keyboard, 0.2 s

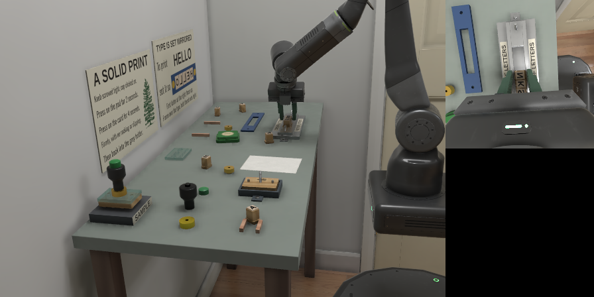R 194 395 1398, 10 92 38, 97 0 -26, 30. Base. Camera 441, -2 33 94, 100 6 0

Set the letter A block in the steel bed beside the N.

> r16 s3 q1
